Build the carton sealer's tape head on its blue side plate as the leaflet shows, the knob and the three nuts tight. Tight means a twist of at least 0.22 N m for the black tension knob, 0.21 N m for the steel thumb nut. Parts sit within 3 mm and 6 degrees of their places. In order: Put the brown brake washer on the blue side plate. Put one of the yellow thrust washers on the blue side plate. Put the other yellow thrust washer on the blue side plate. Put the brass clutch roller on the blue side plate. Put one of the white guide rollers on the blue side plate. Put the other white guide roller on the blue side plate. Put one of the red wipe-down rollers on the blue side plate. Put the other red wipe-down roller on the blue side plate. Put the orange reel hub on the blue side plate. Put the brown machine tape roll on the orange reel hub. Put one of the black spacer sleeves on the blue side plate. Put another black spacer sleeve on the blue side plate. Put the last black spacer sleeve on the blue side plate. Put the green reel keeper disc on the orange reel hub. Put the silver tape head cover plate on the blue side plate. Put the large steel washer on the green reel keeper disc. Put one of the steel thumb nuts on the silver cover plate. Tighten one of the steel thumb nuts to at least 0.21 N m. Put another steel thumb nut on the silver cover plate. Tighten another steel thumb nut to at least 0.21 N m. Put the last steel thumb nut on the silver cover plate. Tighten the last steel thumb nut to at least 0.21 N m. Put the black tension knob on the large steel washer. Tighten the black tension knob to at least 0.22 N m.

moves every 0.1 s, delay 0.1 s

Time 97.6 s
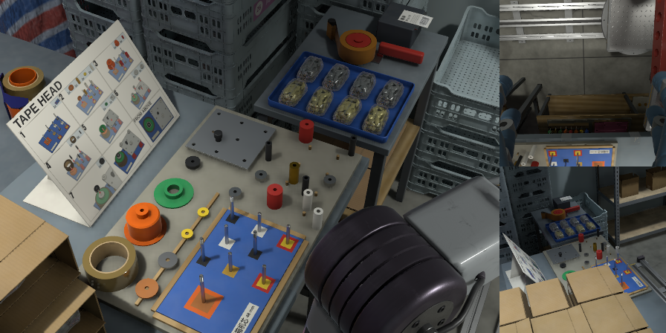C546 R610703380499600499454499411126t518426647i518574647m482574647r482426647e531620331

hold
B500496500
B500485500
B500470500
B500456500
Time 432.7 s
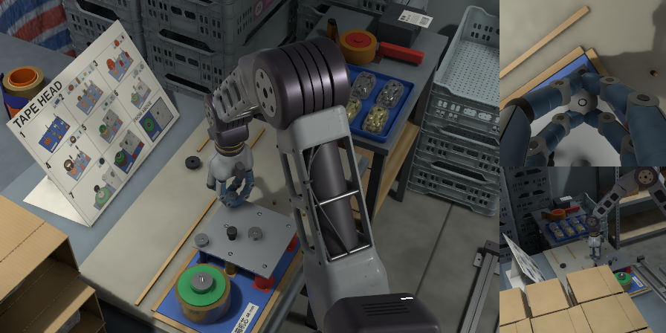C546 R491765485501600500591499541000t519494646i518506647m482505647r482496646e518636422

R500500500500554501500
R499500500500554500500
R499500500500554500500
R500500500500551500500
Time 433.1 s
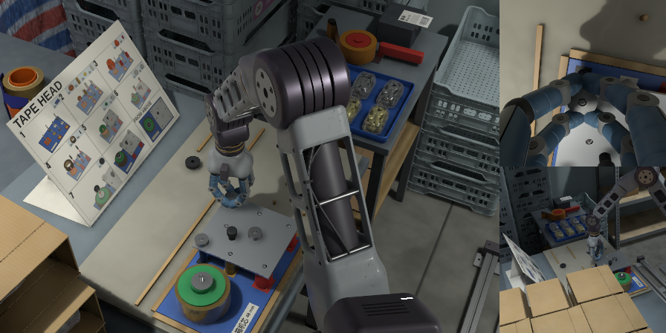C546 R491765485500600500594500466000t519494646i518506647m482505647r482496646e518637422

R500500500500533501500
R500500500500513500500
hold
R500500500500500500500
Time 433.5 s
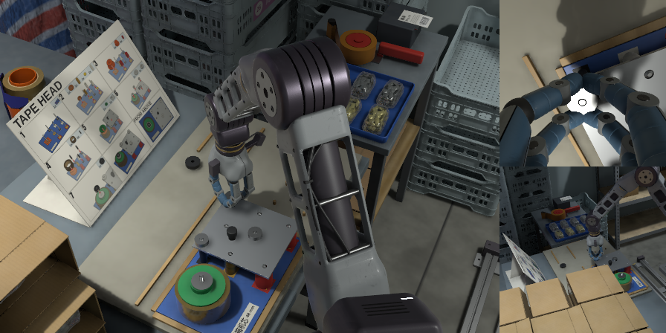C546 R491765485500600500567500426000t519494646i518506647m482505647r482496646e518637422

hold
hold
R500500500500499500500
R500500500501497500500t499506497i500490495m500490495r500508495
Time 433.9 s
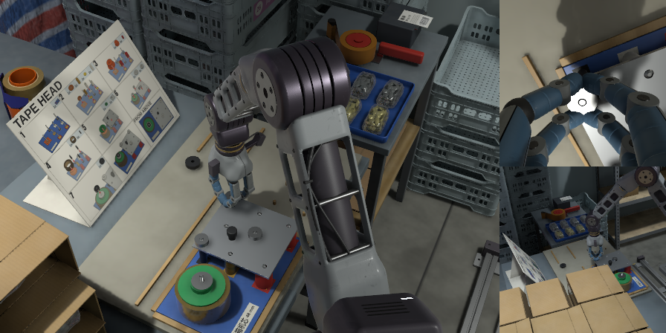C546 R491765485500600500567500426000t519494646i518506647m482505647r482496646e518637422

R500500500501494500500t499497499i500501498m500502498r500497498
R500500500500488500500t499490500i500509499m500511500r500489500
R500500501500470500500t499490500i500510499m500512500r500488500
R500499501500452500500t499490501i500510500m500513501r500488501
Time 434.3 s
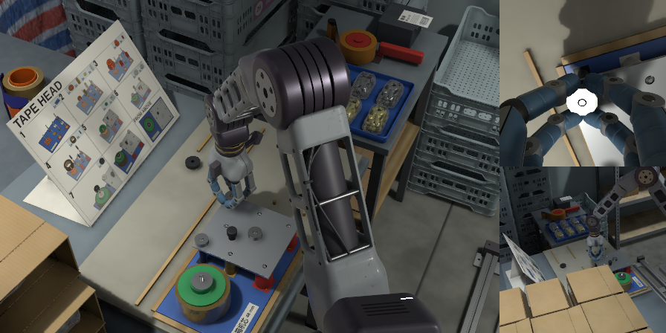C546 R491765485500600500577500436006t519488646i518510646m482509646r482490646e518636422

R500499500500443499500t500495501m500509501r500493501
R500500500500441499500t500499500i500502500m500503500r500498500
R500500500500440500500t500501500i500499501m500499500r500501500
R500500500500440500500t500502500m500497500
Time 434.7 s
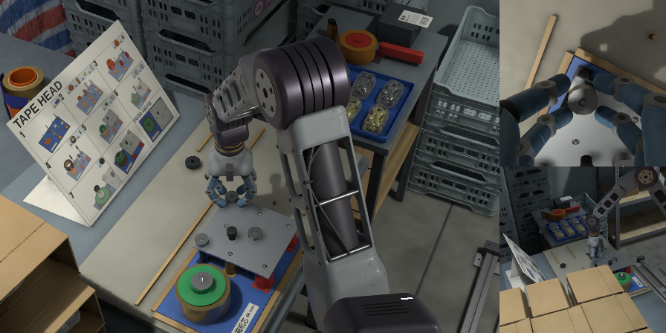C546 R491765485500600500599500511020t518482647i518518646m482519647r482482646e518636422

R500500500500440499500
R500500500500440499500
R500500500500440500500
R500500500500440500500
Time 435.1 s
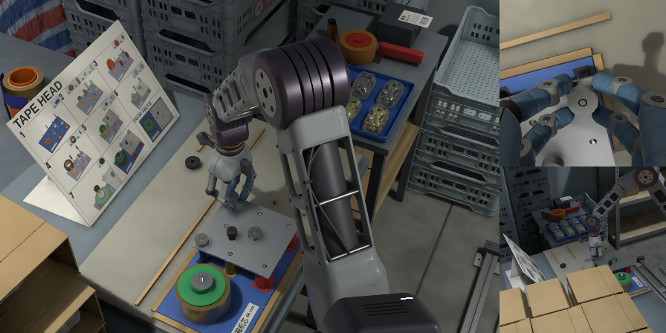C546 R491765485500600500556500583017t518483647i518516647m482517647r482483646e518636422

R500500500500440500500
R500500500500440499500
R500500500500441499500
R500500500500441500500
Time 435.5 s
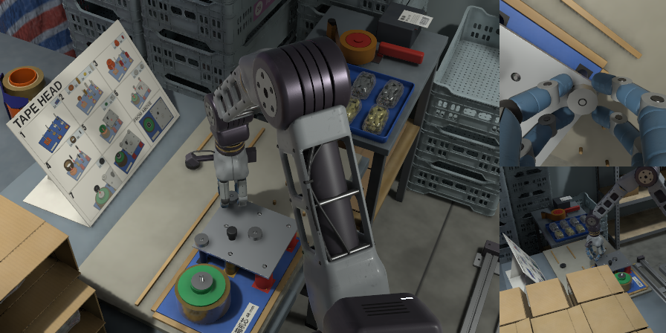C546 R491765485500600500475500597017t518483647i518516647m482517647r482483646e518636422

R500500500500440500500
R500500500500440500500
R500500500500440499500
R500500500501440499500
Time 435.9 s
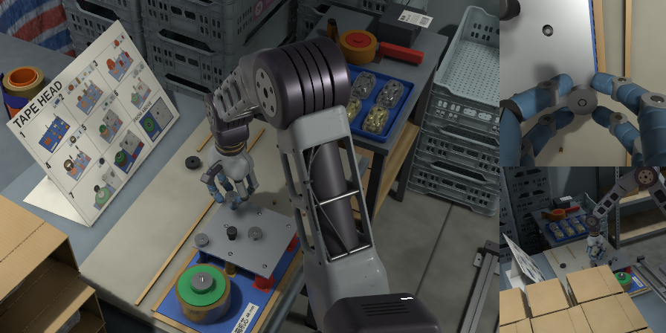C546 R491765485500600500416500554017t518483647i518516647m482517647r482483646e518636422

R500500500501440500500
R500500500500440500500
R500500500500440499500
R500500500500440499500
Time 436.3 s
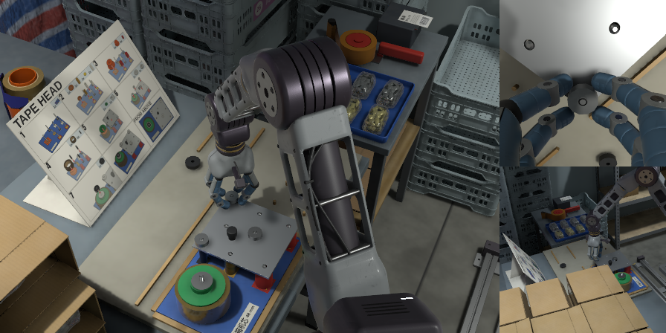C546 R491765485500600500408500462017t518483647i518516647m482517647r482483646e518636422

R500500499500441499500
R500500500500441499500
R500500500500440499500
R500500500500444500500
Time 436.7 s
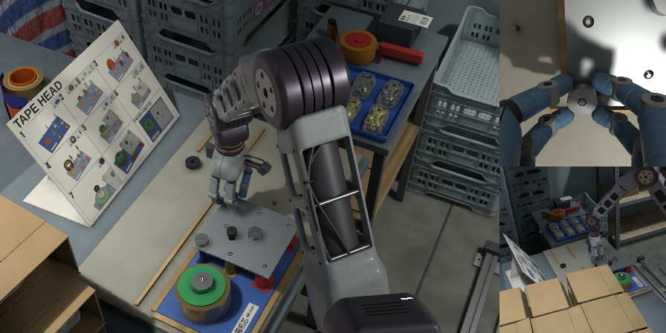C546 R491765485500600500468500405017t518483647i518516647m482517647r482483646e518636422

R500500500500464500500
R500500500501486500500
hold
R500500500500500500500
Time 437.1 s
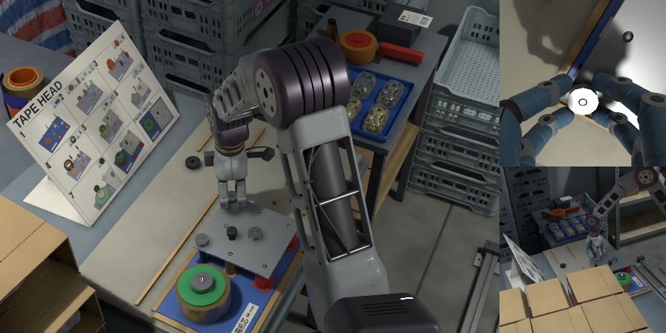C546 R491765485500600501510501401017t518484647i518516647m482517647r482483646e518636422

hold
hold
R500500500500501500500t500502500i500497500m500498500r500501500
R500500500500502500500t500506500i500494500m500495500r500504500
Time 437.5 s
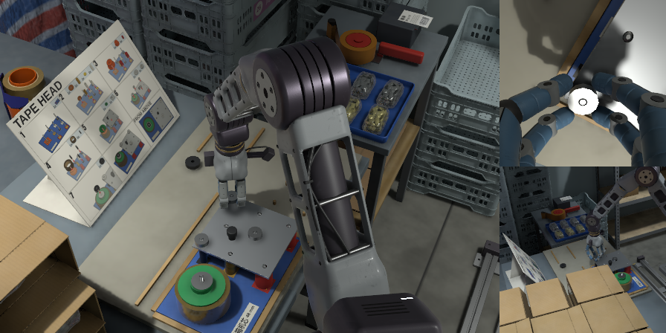C546 R491765485500600500510500401017t518484647i518516647m482517647r482483646e518636422

R500500500500504500500m500495500
R500500500500506500500t500506500i500494500m500495500r500504500
R500500500500513500500t500506500i500494500m500495500r500505500
R500500500500522500500t500506500i500493499m500495500
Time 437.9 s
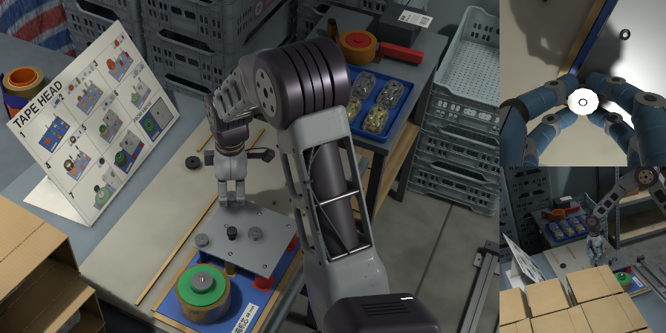C546 R491765485500600500503500400005t518490647i518511647m482512647r482487646e518636422

R500500500500535501500t500506499m500494499r500505500
R500500500500546501500t500502499m500498499r500505500
R500500500500553500500m500499499r500506500
R499501500499554500500t500503499i500497499m500498499r500504499
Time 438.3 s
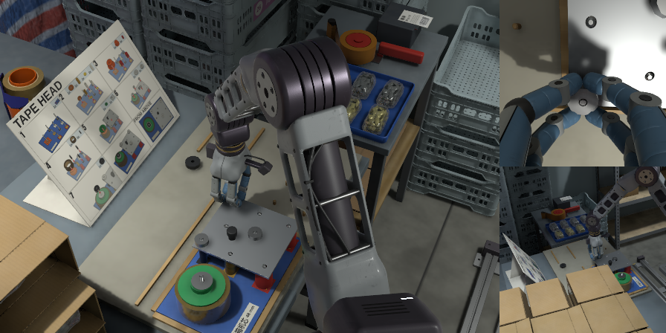C546 R491765485500600501451500413000t519492648i518508648m482510647r482490647e518636422

R499501500500554501500t500507497i500492497m500491497r500506497
R500500500500554501500t500511495i500487494m500486494r500511494
R500500500500555501500t500513494i500483491m500483492r500515492
R500500500499555500500
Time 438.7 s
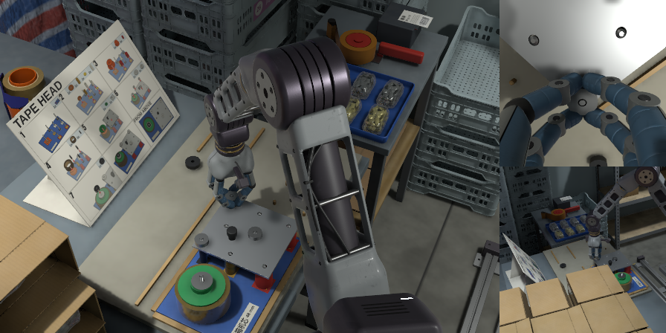C546 R491765485500600500404500472000t519494647i518507647m482507646r482493646e518636422

R500500500500554500500i500484492
R500499500500554501500
R500499500500554501500
R500500500500554501500
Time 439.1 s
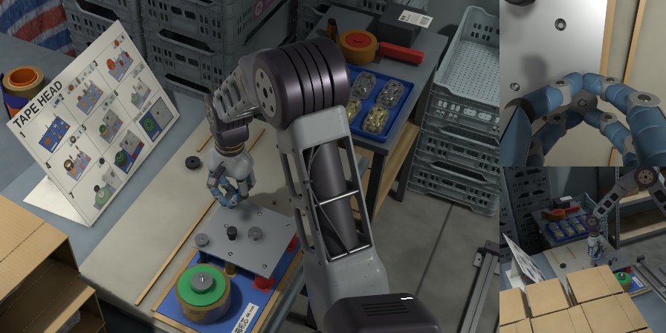C546 R491765485500600500408500538000t519494647i518506647m482506646r482493646e518637422

R500500500500554500500
R500499500500555500500
R500499500500555501500
R500499499500554501500
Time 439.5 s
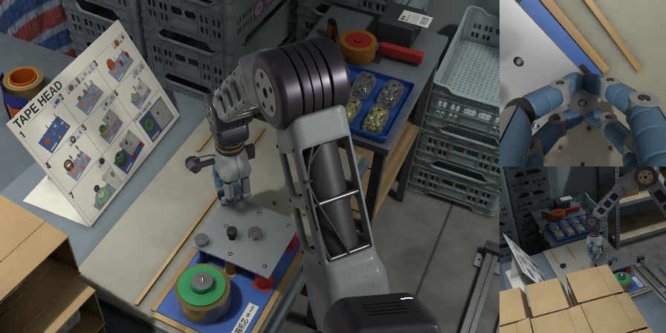C546 R491765485500600500470500595000t519494647i518506647m482506646r482493646e518637422

R500499499500554501500
R500500500500554500500
R500500500500555500500
R500499500500554501500
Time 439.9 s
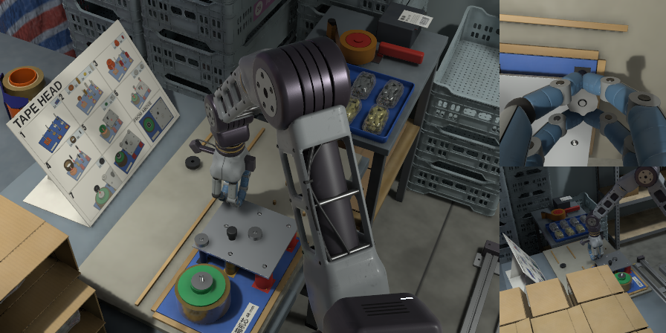C546 R491766485500600500545500589000t519495647i518506647m482506646r482493645e518637422

R500499500500554501500
R500500500500554501500
R499500500499555500500
R499499500500555500500
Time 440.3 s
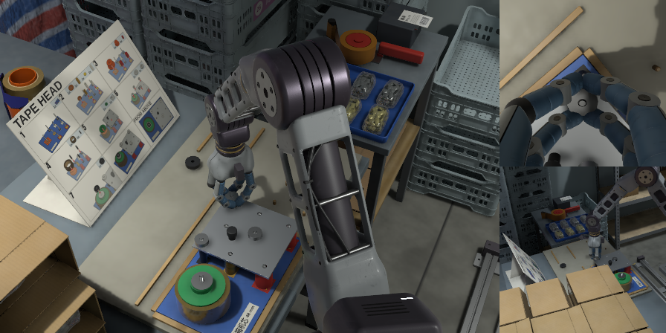C546 R491766485500600500595500533000t519494647i518506647m482506646r482493645e518636422

R499500500500554500500
R500500500500554501500
R500499500500554501500
R500499500500551500500
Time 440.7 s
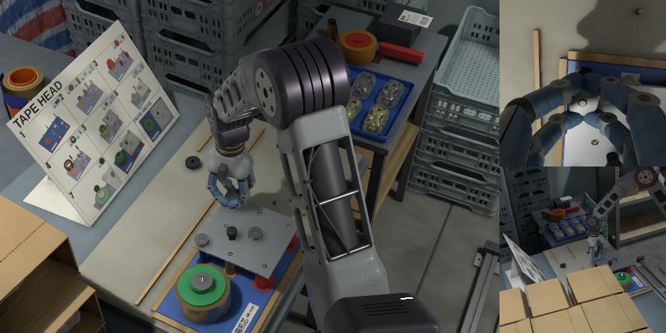C546 R491766485500600500590500457000t519495647i518506647m482506646r482494645e518637422

R500500500500533500500
hold
R500499500500502500500t499508497i500489495m500491496r500508497
hold
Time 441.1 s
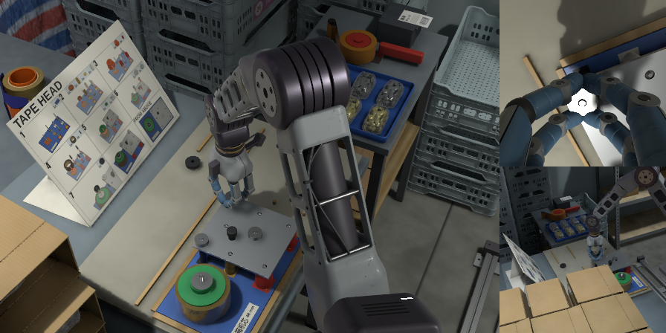C546 R491766485500600500567500426000t519494647i518506647m482506646r482493646e518637422

hold
R500500500500499500500t499508496
R500500500500497500500t499503497i500494496m500495497r500504497
R500500500500494500500t499495499i500503499m500504500r500497500
R500500500500488500500t499490500i500509500m500509501r500491501
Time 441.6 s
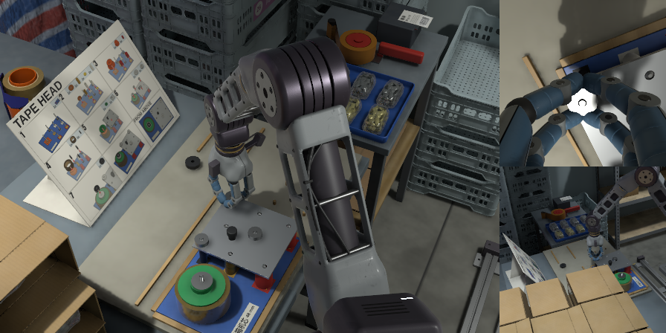C546 R491766485500600500568500427000t519494647i518507647m482506646r482493646e518637422

R500499500500470500500t499489500i500510500m500510501r500491501
R500499500500452500500t499491501i500509501m500510501r500491501
R500500500500442500500t500496500i500504500r500496500
R500500500500440499500t500500501i500501500m500502500r500499500
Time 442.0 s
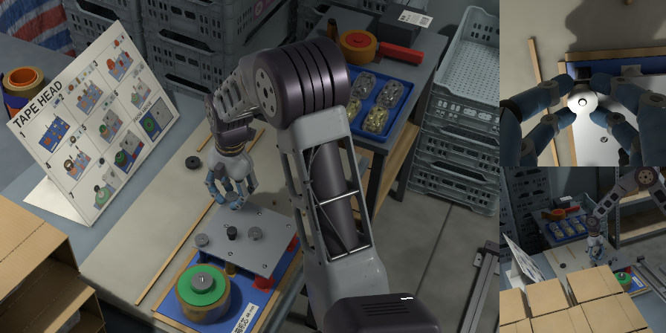C546 R491765485500600500592500460017t518483646i518516646m482516647r482484647e518636422

R500500500500440499500t500501500m500499500
R500499500500441500500
R500500500500441500500
R500500500500440500500
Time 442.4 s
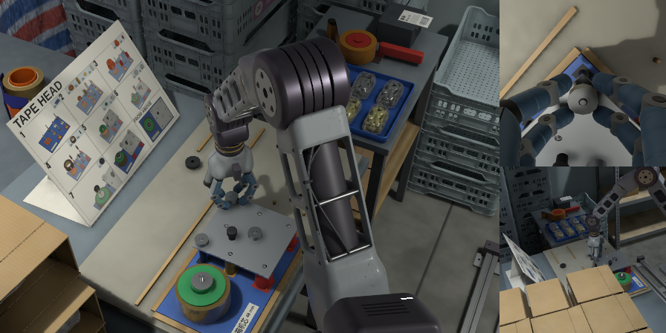C546 R491765485500600500591500542018t518483647i518517647m482517647r482483647e518637422

R500500500500440500500
R500500500501440500500
R500500500501440499500
R500500500500440499500
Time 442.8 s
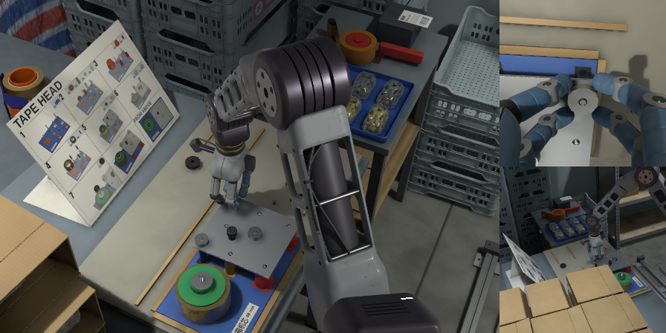C546 R491765485500600500528500596018t518483647i518517647m482517647r482483647e518636422

R500500500500440499500
R500500500500440500500
R500500500500440500500
R500500500500441499500
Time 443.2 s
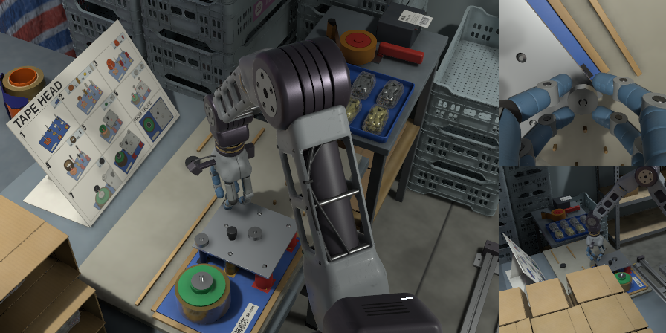C546 R491765485500600500445500584018t518483647i518517647m482517647r482483647e518636422

R500500500500441499500
R500500500500440499500
R500500500500440500500
R500500500500440500500
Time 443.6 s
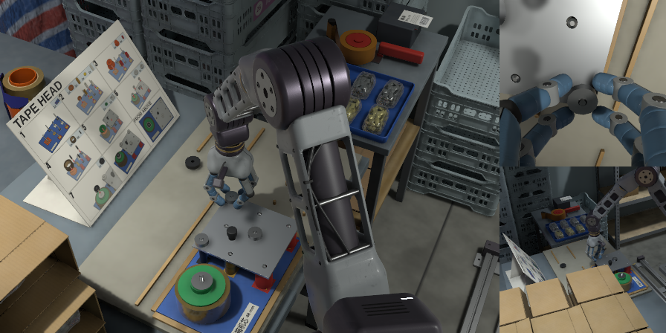C546 R491765485500600500401500514018t518483647i518517647m482517647r482483647e518636422

R500500500500440499500
R500500500500440499500
R500500500500440500500
R500500500500440500500
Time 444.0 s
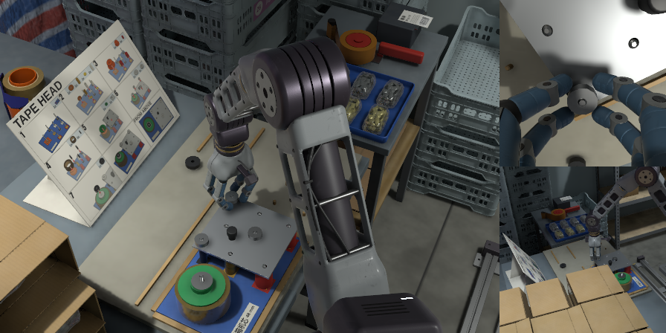C546 R491765485500600500424500435018t518483647i518517647m482517647r482483647e518637422

R500500500501440500500
R500500500501444499500
R500500500500464499500
R500500500500486500500
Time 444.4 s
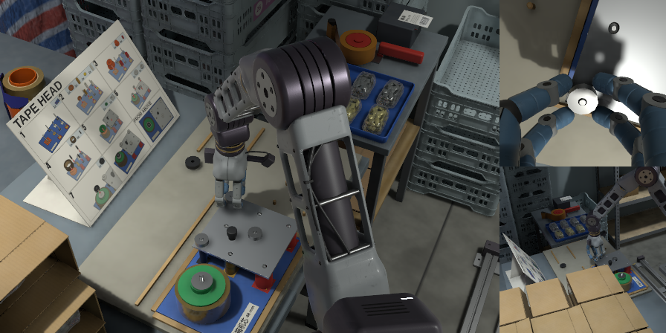C546 R491765485500600500489500401018t518483647i518517647m482517647r482483647e518636422

R500500500
hold
Rt500502500i500498500m500498500r500502500
R500500500500501500500t500505500i500495500m500495500r500505500
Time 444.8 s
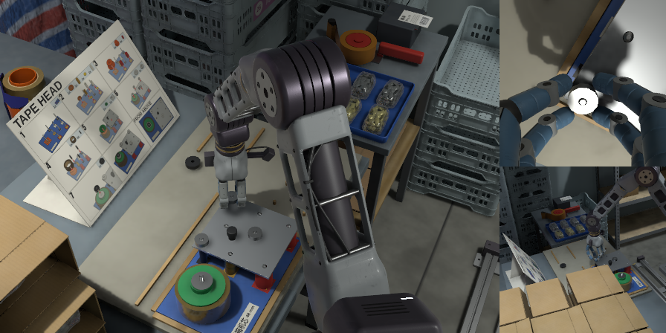C546 R491765485500600500510500401018t518483647i518517647m482517647r482483647e518636422

R500500500500502500500m500495500
R500500500500504500500t500505500i500495500m500495500r500505500
R500500500500506500500t500505500i500495500m500495500r500505500
R500500500500513500500t500506500i500495500m500495500r500505500
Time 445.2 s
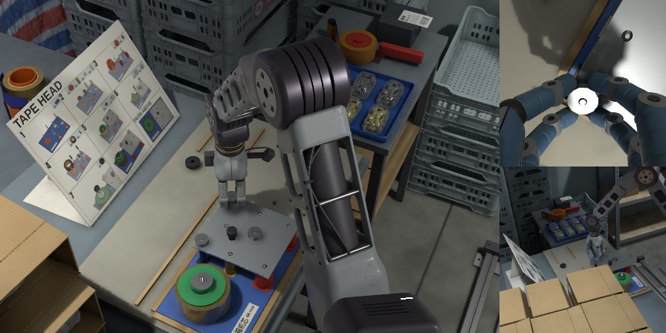C546 R491765485500600500507500400009t518488647i518513647m482512647r482488647e518636422

R500500500500522500500t500506500i500495500m500494500r500505500
R500500500500535500500t500506500i500494500m500494500r500506500
R500500500499547500500t500504498i500496498m500495498r500504498
R500501500499553501500t500509496i500489495m500488495r500511495
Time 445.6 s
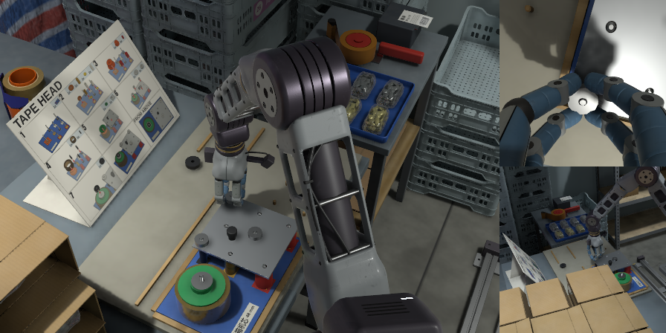C546 R491765485500600500484501401002t518492648i518509647m482509648r482491647e518636422

R500501500500554501500t500513494i500483492m500482492r500517492
R500500500500554500500t500514494i500482492m500482491r500517492
R500500500500554500500
R500500500500554500500
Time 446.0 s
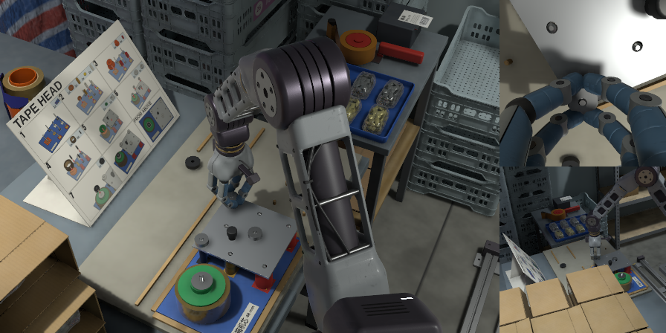C546 R491765485500600500416500446000t519495647i518507646m482505647r482495646e518637422

R500500499500554501500
R500500499500555501500
R500500500500555501500
R500500500500554500500
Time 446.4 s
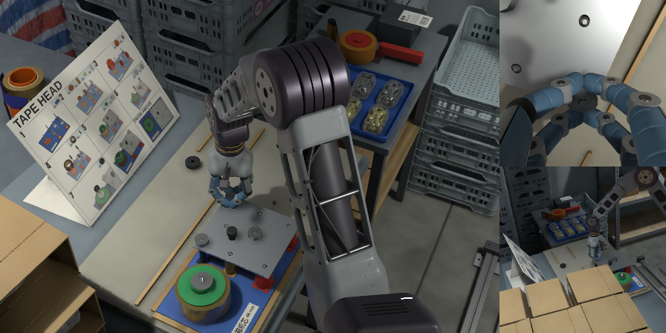C546 R491765485500600500402500520000t520495647i518507647m482505646r482496646e518637422

R500500499500554500500
R500500499500554501500
R500500499500554501500
R500500500499555501500
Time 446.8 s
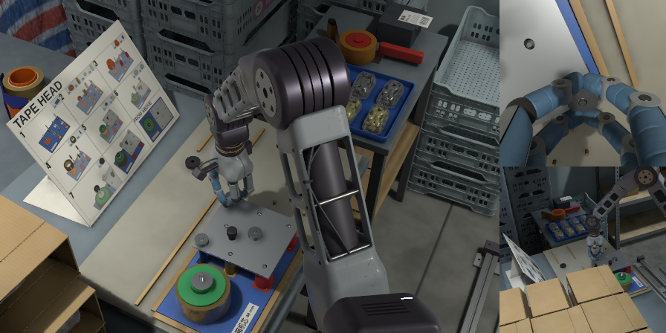C546 R491766485500600500444500583000t520495647i518507647m482505646r482496646e518637422

R499500500499555500500
R499500500500554500500
R499500500500554500500
R499500500500554501500
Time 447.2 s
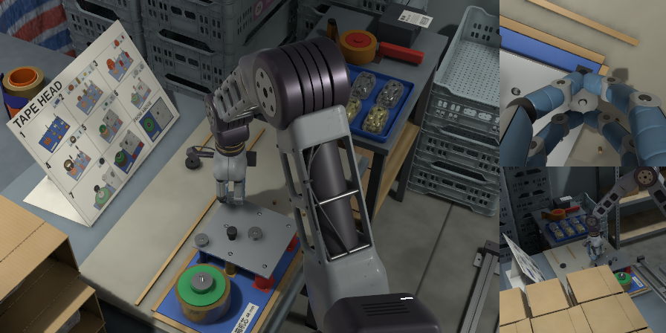C546 R491766485500600499508501600000t520495647i518507647m482505646r482496646e518637423

R499500500500554500500
R499500500500554500500
R499500500500555500500
R500500500500555501500
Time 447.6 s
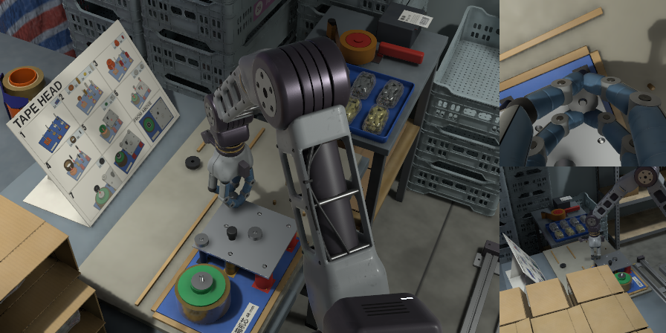C546 R491766485500600500575500566000t520495647i518507647m482505646r482496646e518637423

R500500500500554501500
R500500500500554500500
R499500500500554500500
R499500500500554500500
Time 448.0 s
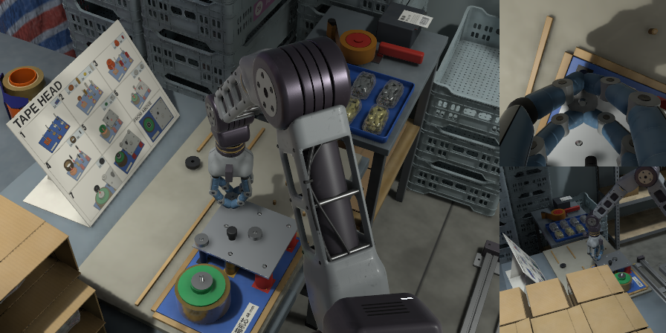C546 R491766485500600500599500485000t520497646i518506646m482504646r482496646e518637422

R500499500500551500500
R500500500500533500500
R500500500500513500500
Rt498507497i500489495m500490495r500509496
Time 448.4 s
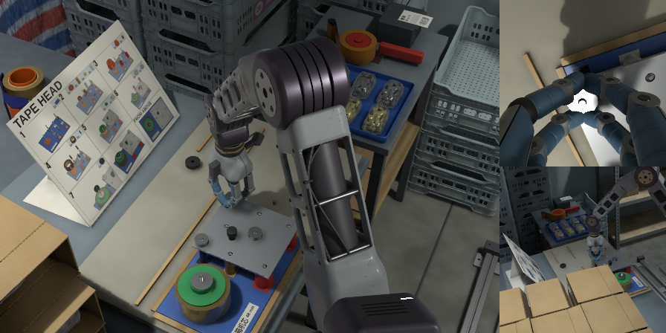C546 R491766485500600500571500429000t520497646i518506646m482504646r482496646e518637422

hold
Rt499506497
Rt499502498i500494497m500495497r500505498
R500500500500498500500t499494499i500503499m500504499r500495499
R500500500500494500500t499489500i500509500m500511500r500489500
R500500501500487500500t499488500i500510500m500512500r500488500
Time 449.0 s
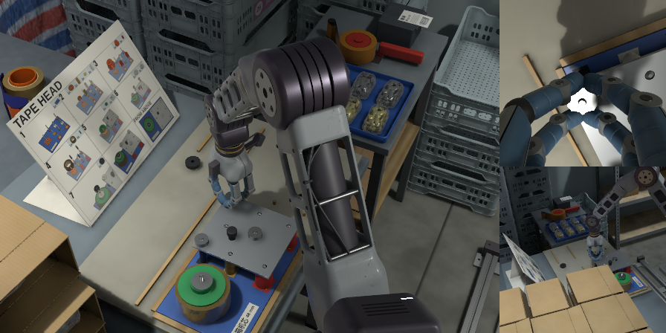C546 R491766485500600500569500427000t520493646i518508646m482506646r482493646e518637422

R500499500500470500500t499490500i500510500m500511501r500489501
R500499500500452500500t499496500i500506500m500506501r500495501
R500499500500442500500t499500501i500501501m500501501r500499501
R500500500500440500500i500499500
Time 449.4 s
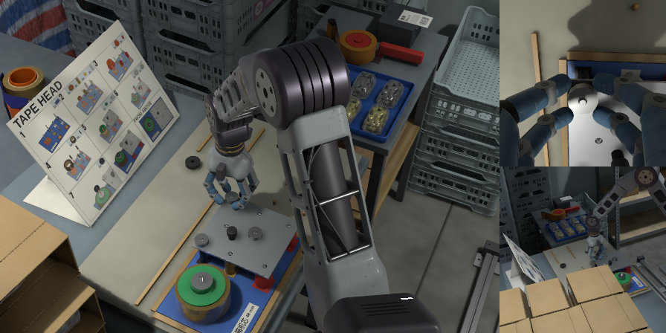C546 R491765485500600500595500470020t518482646i518518646m482518646r482482646e518637422

R500500500500440500500t500501500
R500500500500441499500i500499500r500501500
R500500500501441499500
R500500500501440500500
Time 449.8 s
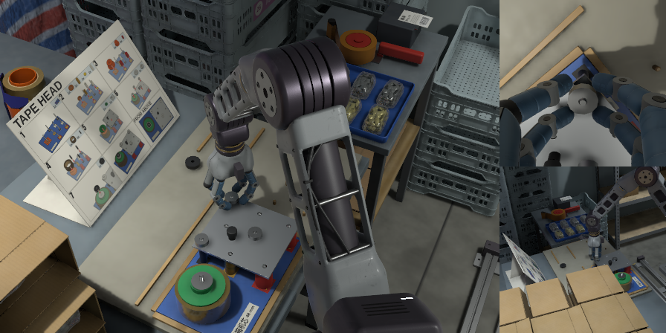C546 R491765485501600500586500551017t518483647i518517646m482517647r482483647e518637422

R500499500500440500500
R500500500500440499500
R500500500500440499500
R500500500500440500500
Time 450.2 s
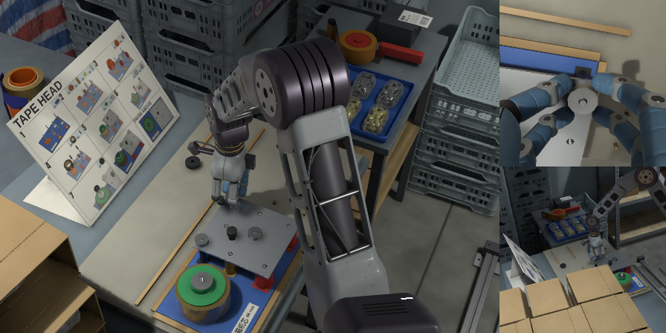C546 R491765485500600500517499598017t518483646i518517647m482517647r482483647e518636422

R500500500500440500500
R500500500500440500500
R500500500500440499500
R500500500500441499500
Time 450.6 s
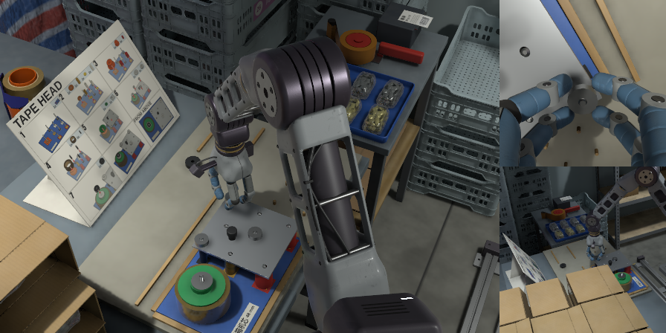C546 R491765485500600500437500578017t518483646i518517647m482517647r482483647e518636422

R500500500500441499500
R500500500500440500500
R500500500500440500500
R500500500500440500500
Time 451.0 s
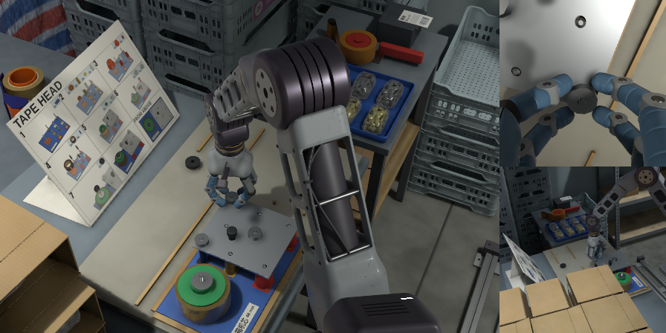C546 R491765485500600500400500504017t518483646i518517647m482517647r482483647e518636422

R500500500500440499500
R500500500501440499500
R500500500501440500500
R500500500500440500500
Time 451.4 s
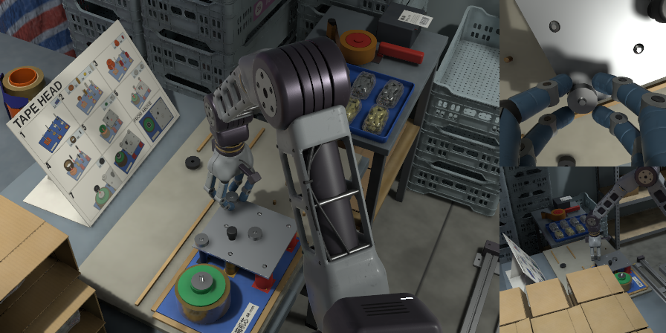C546 R491765485500600500432500427017t518483646i518517647m482517647r482483647e518636422

R500500500500440499500
R500500500500444499500
R500500500500464500500
R500501500500486500500
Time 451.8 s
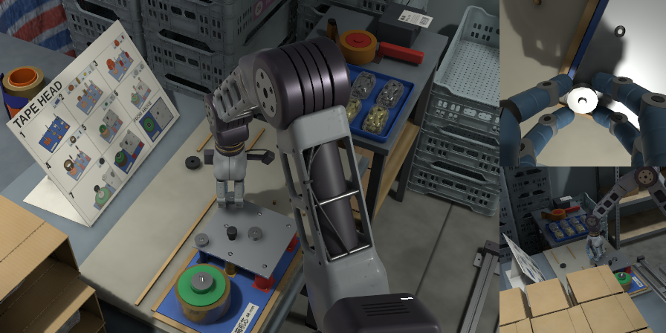C546 R491765485500600500505500400017t518483646i518517647m482517647r482483647e518636422

R500500500
hold
Rt500501500i500498500m500497500r500502500
R500500500500501500500t500505500i500495500m500494500r500506500
R500500500500502500500i500495500
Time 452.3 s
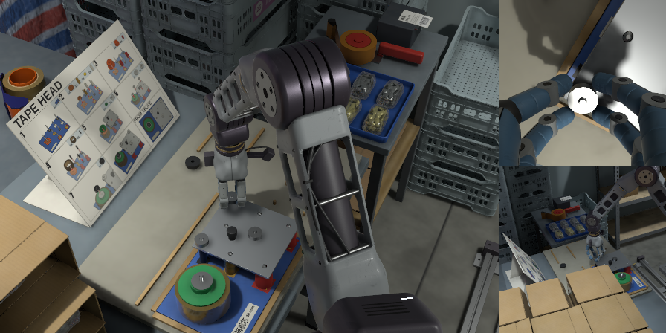C546 R491765485500600500510500401017t518483646i518516647m482517647r482483647e518637422

R500500500500504500500t500505500i500495500m500494500r500506500
R500500500500507500500t501500500i500494500m500494500r500506500
R500500500500513500500t500499500i500494500m500494500r500506500
R500500500500521500500i500494500m500494500r500506500
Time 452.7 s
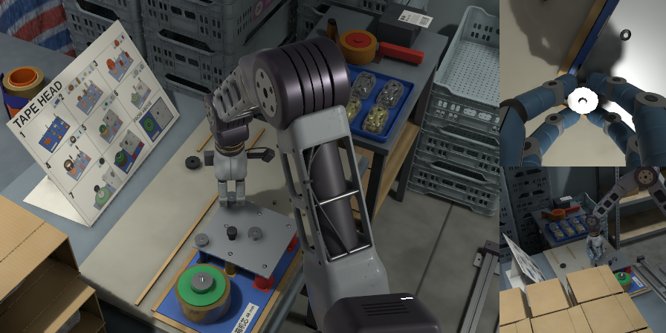C546 R491765485500600500505500400007t518488647i518511647m482510647r482490647e518637422

R500500500500535500500t500503499i500496498m500495498r500504498
R500500500500547501500t500508497i500491495m500490495r500509495
R500501500500553501500t500512496i500486493m500484492r500515492
R500500500500554500500t500510496i500485493m500484492r500516492
